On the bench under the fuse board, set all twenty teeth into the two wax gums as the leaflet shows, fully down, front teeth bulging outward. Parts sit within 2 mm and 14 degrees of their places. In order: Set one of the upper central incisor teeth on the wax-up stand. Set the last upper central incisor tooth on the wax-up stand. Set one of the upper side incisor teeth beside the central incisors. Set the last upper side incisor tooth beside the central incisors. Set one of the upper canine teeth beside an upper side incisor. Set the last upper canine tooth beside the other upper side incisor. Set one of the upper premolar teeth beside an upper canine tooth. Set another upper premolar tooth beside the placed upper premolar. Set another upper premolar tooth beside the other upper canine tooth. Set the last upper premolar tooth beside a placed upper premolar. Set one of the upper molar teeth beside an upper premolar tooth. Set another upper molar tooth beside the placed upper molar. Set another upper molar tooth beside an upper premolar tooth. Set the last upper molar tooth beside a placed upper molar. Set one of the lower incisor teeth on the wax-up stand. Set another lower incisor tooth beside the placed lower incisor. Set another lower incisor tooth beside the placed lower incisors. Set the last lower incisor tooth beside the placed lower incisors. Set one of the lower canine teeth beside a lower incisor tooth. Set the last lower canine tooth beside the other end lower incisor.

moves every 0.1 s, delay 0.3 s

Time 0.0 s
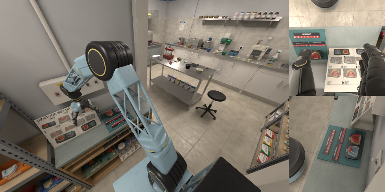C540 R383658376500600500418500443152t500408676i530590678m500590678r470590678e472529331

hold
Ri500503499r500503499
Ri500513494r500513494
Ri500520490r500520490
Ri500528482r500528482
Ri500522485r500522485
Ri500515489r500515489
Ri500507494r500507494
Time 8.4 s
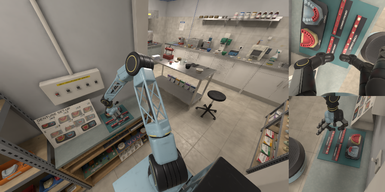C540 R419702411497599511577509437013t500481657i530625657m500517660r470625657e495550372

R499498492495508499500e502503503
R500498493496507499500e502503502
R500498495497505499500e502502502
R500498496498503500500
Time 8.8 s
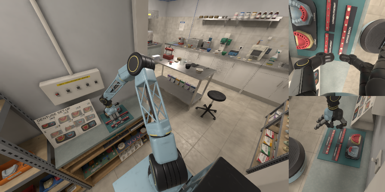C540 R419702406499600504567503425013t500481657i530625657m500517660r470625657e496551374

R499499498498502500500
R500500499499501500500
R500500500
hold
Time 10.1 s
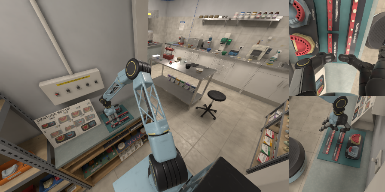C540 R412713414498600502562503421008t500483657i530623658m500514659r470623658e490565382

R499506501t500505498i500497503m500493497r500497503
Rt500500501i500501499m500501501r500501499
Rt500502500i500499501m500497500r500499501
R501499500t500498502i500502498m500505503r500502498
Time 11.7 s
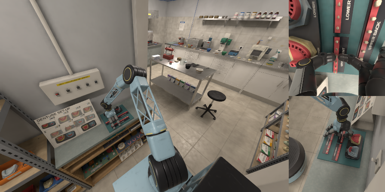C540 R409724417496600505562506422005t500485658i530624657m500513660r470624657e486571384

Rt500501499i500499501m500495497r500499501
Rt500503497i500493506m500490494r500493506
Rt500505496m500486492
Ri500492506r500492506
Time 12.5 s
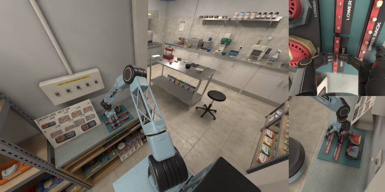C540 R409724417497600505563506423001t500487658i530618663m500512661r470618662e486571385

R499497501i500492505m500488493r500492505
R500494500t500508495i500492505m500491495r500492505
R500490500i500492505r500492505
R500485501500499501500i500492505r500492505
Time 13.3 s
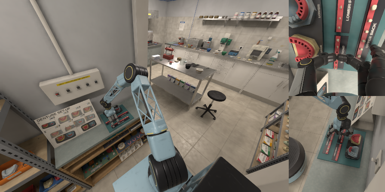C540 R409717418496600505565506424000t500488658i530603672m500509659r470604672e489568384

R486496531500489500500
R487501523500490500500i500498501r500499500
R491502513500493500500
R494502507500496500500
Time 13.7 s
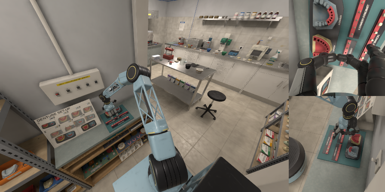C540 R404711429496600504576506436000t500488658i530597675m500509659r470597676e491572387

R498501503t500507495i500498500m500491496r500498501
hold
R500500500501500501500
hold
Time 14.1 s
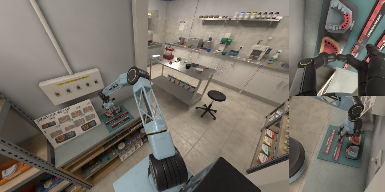C540 R401712433496600503581505441000t500488658i530595676m500509659r470596676e490577389

hold
hold
hold
R500504500
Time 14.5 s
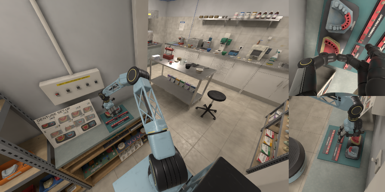C540 R401712434495600504581506441000t500488658i530594676m500509659r470595677e491577389

R500509500
R500509500
R500505500
R500503500
R500503500
hold
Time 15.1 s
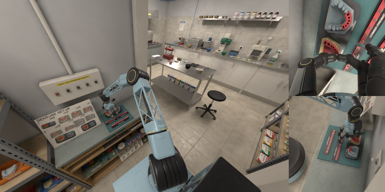C540 R402715434495600504581506441000t500488658i530594676m500509659r470595677e490579390

hold
hold
hold
hold
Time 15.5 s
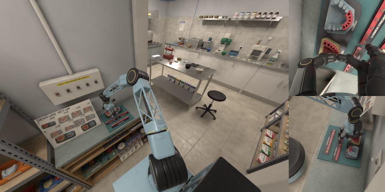C540 R401716434495600504581506441000t500488658i530594676m500509659r470595677e490579390

R500500500500501500500t500504497m500496498
R500500500500502500500t500500501m500499500
Rt500499500m500501500
hold
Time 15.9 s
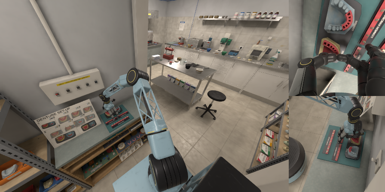C540 R401716434495600504581506441000t500488658i530594676m500509659r470595677e490579390

Rt500499500m500501500
R500499500t500498500i500502499m500502500r500502499
R500494500t500495500m500505500
R501489498t500498500m500502500
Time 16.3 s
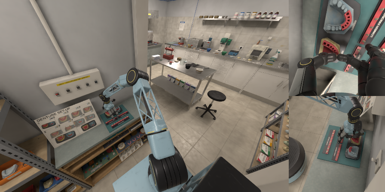C540 R401716434495600504580506440000t500487658i530594676m500510660r470595677e490579390

R502489487499503499500i500512494r500513493
R504492474499507498500i500516491r500517490
R506500464499510498500i500521488r500522486
R507508460498511498500i500517488r500516489
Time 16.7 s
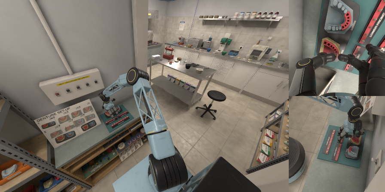C540 R402713433495600504579506439007t500484658i530596675m500514660r470596676e490576389

R506515468497511498500i500512491r500512491
R503519479498510498500i500506495r500506495e486501495
R501516489498508498500i500505496r500503497e488504498
R500511496499505499500r500502498
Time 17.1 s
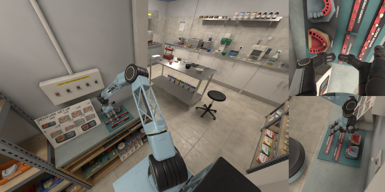C540 R404714418498600502570503428006t500484658i530619662m500513660r470620661e487570384

R501505500i500503497
Ri500502498r500504497
hold
Rr500502498
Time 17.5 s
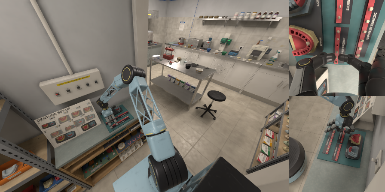C540 R405720414500600500562500421006t500484658i530623659m500513660r470622660e483572384

hold
hold
R500500500
hold
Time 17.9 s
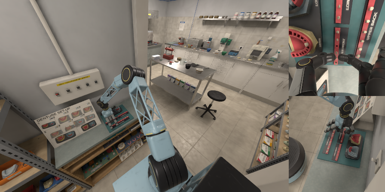C540 R405720414500600500562500422006t500484658i530624657m500513660r470625657e484571384

hold
R500506500
R499511500
R499511500
R500507500
R500503499
Rt500502500m500499500
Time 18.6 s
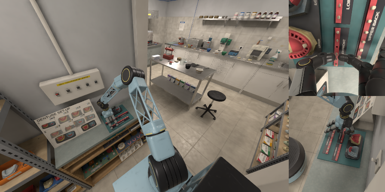C540 R404723414500600500562500422006t500484658i530624657m500513660r470625657e483574384

R500500499500499500500t500505500m500495500
hold
R500500500500499500500t500504500m500495500
Rt500500499m500498499
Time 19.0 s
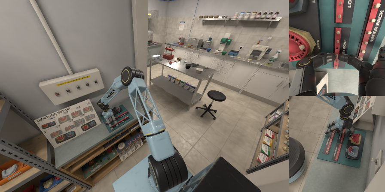C540 R404724414500600500562500422004t500485658i530624657m500513660r470625657e482574385

Rt500503497i500496504m500494496r500495504
Rt500505496i500493506m500490494r500493506
Rt500506496i500493506m500490494r500493506
Rt500507496i500492506m500490494r500492506
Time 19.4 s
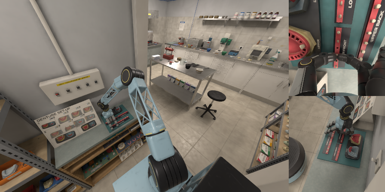C540 R404724414500600500563500422000t500487658i530624657m500510660r470625657e482574385

Ri500492506r500492506
Ri500492506r500492506
Ri500492505r500492505
R500497500i500492505r500492505
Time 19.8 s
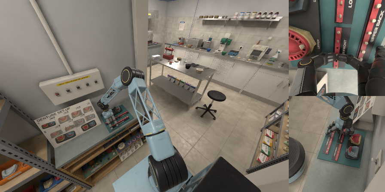C540 R404725414500600500563500422000t500488658i530616664m500509659r470615664e482574385

R500493500r500492505
R500489500i500492505r500492505
R501485501i500493504r500493504
R501479507500504500500
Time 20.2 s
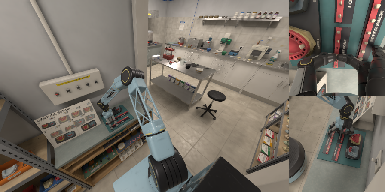C540 R404724413500600500563500422000t500488657i530608670m500509659r470606670e483574385

R500475515499508500500
R496478527499511500500
R491485536500512500500i500498501r500499500
R489495534500512500500
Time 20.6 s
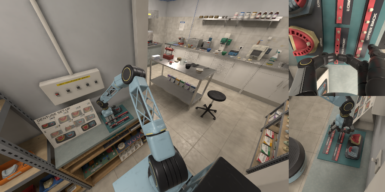C540 R405716416500600500560500420000t500488657i530600674m500509659r470599675e486570383

R489501524500510500500r500498500
R491502514501507500500i500498500r500497501
R494502508501504500500
R498501504501502500500i500498500
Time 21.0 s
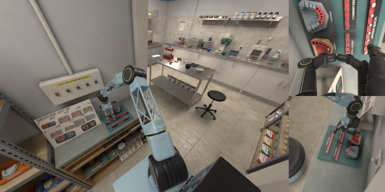C540 R401711429500600499545499411000t500488657i530599675m500509659r470598675e484575386

Ri500498501
hold
hold
hold
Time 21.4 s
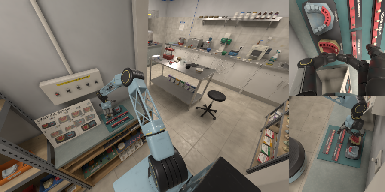C540 R399712432500600500540500408000t500488657i530596675m500509659r470595676e482577386

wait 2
R499504500
R499508500
R500508500
R500505500
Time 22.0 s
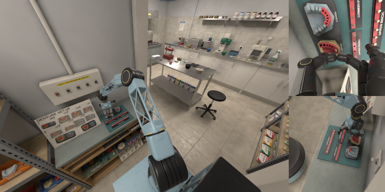C540 R399712432500600500540500408000t500488657i530595676m500509659r470595676e482577386

R500504500
R500504500
R500502500
hold
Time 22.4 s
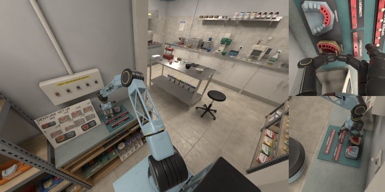C540 R399715432500600500540500408000t500488657i530595676m500509659r470595676e481579387

hold
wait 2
R500500500500499500500t500503498m500495497
R500500500500498500500t500501500m500499500
Rt500499500m500501500
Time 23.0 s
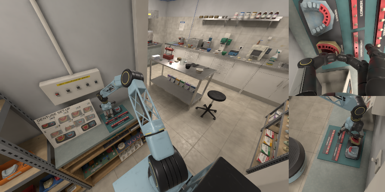C540 R399716432500600500540500408000t500488657i530595676m500509659r470595676e481579387

hold
Rt500498500m500501500
R500499500
R500494500t500495500m500504500e499495497
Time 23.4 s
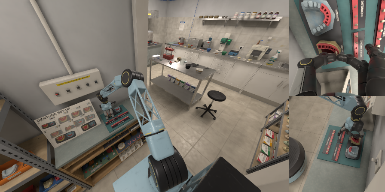C540 R399716432500600500542500409000t500487658i530595676m500510660r470595676e481579387

R503489498500499500500t500498500m500501500e502490496
R517489487501495501500t500499500i500509496m500501500r500508496e514479494
R532496477502491501500t500501500i500517491r500519490e524471493
R536507475503488502500i500520488r500520488e523476495
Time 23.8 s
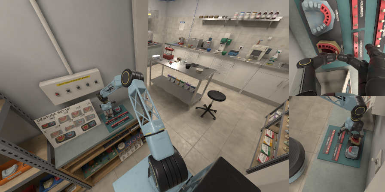C540 R399714432500600500542500409005t500485658i530595676m500512660r470595676e482577386

R530517478502486502500i500519487r500516489e517487498
R518521487501489501500i500513490r500511491e508498501
R507516495501493501500i500509493r500509492e502504503
R502508499i500505496r500507495e500504503
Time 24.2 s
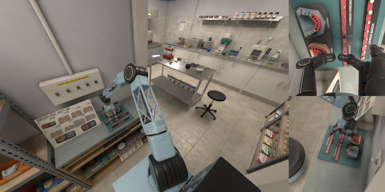C540 R411715423497600504555505416005t500485658i530612667m500512660r470613667e490567384

R501503500e500503502
Ri500501499
hold
hold
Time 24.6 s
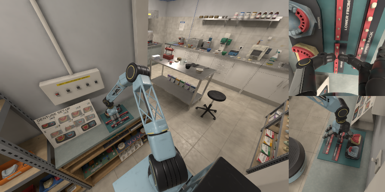C540 R414720421496600505562506422005t500485658i530624658m500512660r470624658e491568384

Ri500502498
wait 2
R500506499i500503497
R500511499
R500511500
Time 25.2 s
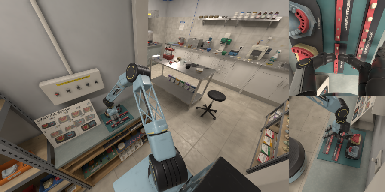C540 R414720421496600505562506422005t500485658i530623659m500512660r470624657e491568384

R500507500
hold
Rt500502500i500502498m500499500
R500500500500499500500t500505500m500496500
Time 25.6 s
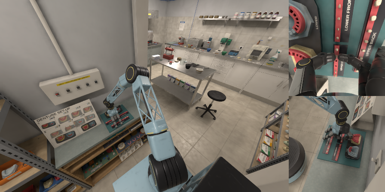C540 R414724421496600505562506422005t500485658i530622659m500512660r470624657e490571386

R500500500500498500500
Rt500504500m500495500
Rt500500499m500498499
Rt500501498i500501499m500496497r500496503
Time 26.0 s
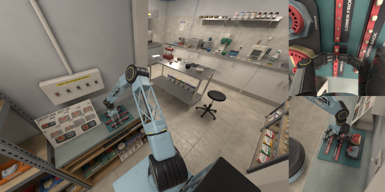C540 R414724421496600505563506422000t500488658i530622660m500510660r470624657e490571386

Ri500499501r500494505
Rt500504498i500498502m500496498r500493506
Ri500497502m500495498r500492506
Rt500505498i500496503r500492506
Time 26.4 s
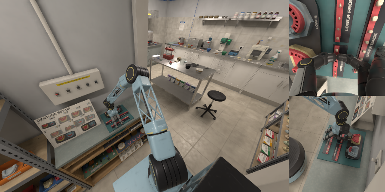C540 R414724421496600505563506423000t500488658i530621661m500509659r470621660e490571386

Ri500496503m500494497
R500500500t500505497i500492506m500493496r500492506
R500497500
R500493500t500506496i500492506m500492495r500492505
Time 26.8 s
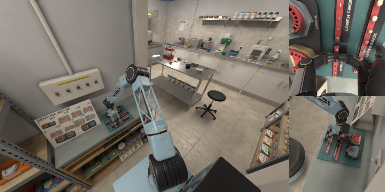C540 R414724421496600504563506423000t500488658i530618663m500509660r470617663e490571386

R500489500t500507496i500492505m500491495r500492505
R500486501501498500500i500494504m500490495r500493505
R497480505500491500500i500495503m500490494r500492505
R492475511500482500500t500507496i500494504r500493504
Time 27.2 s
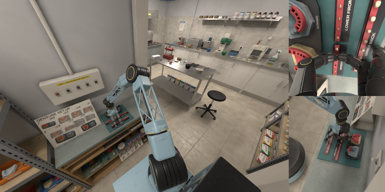C540 R414722421496600504563506423000t500488658i530610669m500509660r470608669e491570385

R484478522500474500500i500495503m500489494r500497502
R477485531500470500500i500496502r500497501
R478495529499472500500
R484501522500476500500
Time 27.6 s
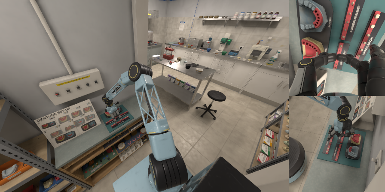C540 R410712426495600504580506440000t500489658i530603673m500509660r470601674e495570387

R489503513500483501500t500507496i500497501r500497501
R493503507500490501500r500496502
R498502504501495500500i500496502
Ri500496502
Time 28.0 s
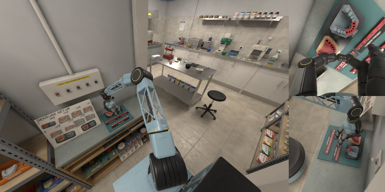C540 R403711435494600501596506472000t500489658i530600674m500508660r470598675e496581393

hold
R500500499500501501500
hold
R500500500
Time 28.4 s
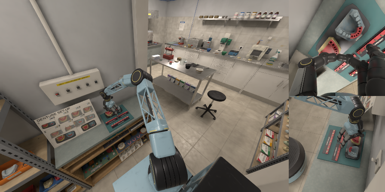C540 R403712437494600502597506477000t500489658i530596676m500509660r470595676e496583394

hold
hold
hold
R500504499
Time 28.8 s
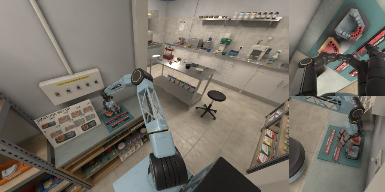C540 R402712436494600502597507476000t500489658i530595676m500509660r470595676e497582393

R500509499
R500509500
R500506500
R500503500
R500503500
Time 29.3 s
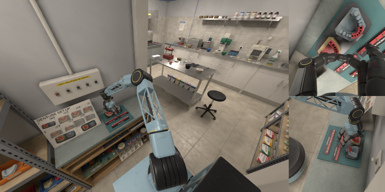C540 R402714436494600501597506476000t500489658i530595676m500509660r470595676e496584394

hold
R500501500
hold
hold
